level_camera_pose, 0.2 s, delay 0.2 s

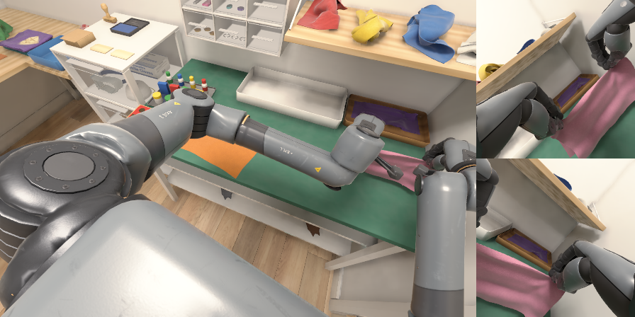R 514 457 299, 22 92 34, 50 -40 76, 0, tips 16 50 120, 24 54 124, 6 56 125, -13 49 121. L 352 457 367, 24 92 30, -56 39 -74, 0, tips 16 -37 123, 24 -51 125, 6 -48 125, -13 -48 121. Base. Camera 611, 0 83 56, 100 0 0
R628614325522592534550460576000t500500500i500500500m500500500r500500500 L588614342524592530444539426000t500500500i500500500m500500500r500500500 B500500500

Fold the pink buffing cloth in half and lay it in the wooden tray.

R628620320514596523552473581000t506523486i498481491m500488494 L587620337515597520443525422000t506465482i498523488m500512493r500499500
